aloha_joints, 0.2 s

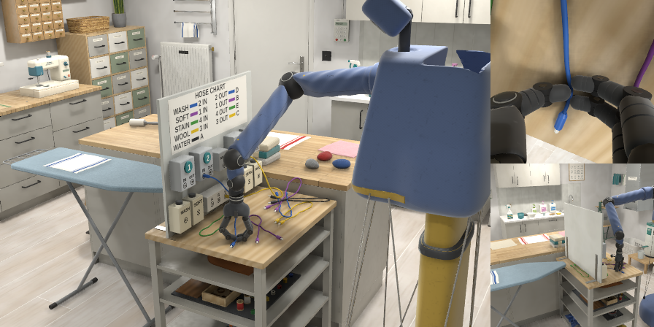R joints 84 13 -125 88 -53 -5 -43, 725 0 4, 1 1 -100, -88 -47 -1, 0, tips 0 -14 159, 15 8 160, -15 8 160. Torso joints 892. Base. Camera -516 1993 1134, 49 -81 -32, -86 -51 -2
[1.469, 0.223, -2.179, 1.531, -0.930, -0.088, -0.742, 0.00, 0.000, -0.014, 0.159, 0.015, 0.008, 0.160, -0.015, 0.008, 0.160, 0.892, 0.000, 0.000, 0.000]

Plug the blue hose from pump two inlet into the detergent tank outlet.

[1.467, 0.222, -2.179, 1.529, -0.930, -0.088, -0.743, 0.00, 0.000, -0.014, 0.157, 0.015, 0.010, 0.159, -0.015, 0.010, 0.159, 0.892, 0.000, 0.000, 0.000]
